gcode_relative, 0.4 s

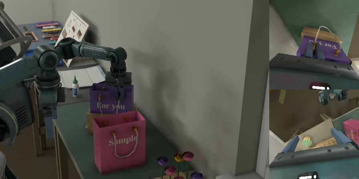R 273 -354 1259, 0 0 -100, 0 100 0, 110. L 503 256 1055, 3 14 -99, -98 20 0, 10. Base. Camera 418 -1532 1884, 8 91 -40, 100 -9 0

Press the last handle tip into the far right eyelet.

T2 G91 G1 X3.2 Y18.0 Z0.8 A0.8 B-0.4 C0.2 S0.0
M100 (base) -0.1 -0.2 0.0
